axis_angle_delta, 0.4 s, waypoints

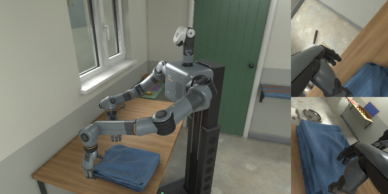R 481 -101 149, -1 0 -100, 13 99 0, 64, tips 17 7 124, 27 87 125, 6 87 125, -16 85 121. L 655 108 143, -46 -31 -83, -69 -47 56, 81, tips 17 2 124, 28 -96 125, 6 -95 125, -17 -94 121. Base. Camera 709 962 895, -34 -85 -41, -92 39 -3

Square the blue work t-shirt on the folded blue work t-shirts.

right position: -1.8 -0.4 3.3; rotation: -0.02 -0.01 -1.00 3.8; gripper: 9.6; thumb: 0.0 -2.0 -0.2; index: 0.2 1.8 -0.2; middle: 0.0 2.0 -0.1; ring: -0.2 2.1 -0.1
left position: -2.1 2.9 5.4; rotation: 0.16 -0.24 -0.96 11.2; gripper: 9.6; thumb: 0.0 1.1 -0.2; index: 0.1 -1.0 -0.1; middle: 0.0 -1.2 0.0; ring: -0.1 -1.2 0.0
base: 0.0 0.0 0.0
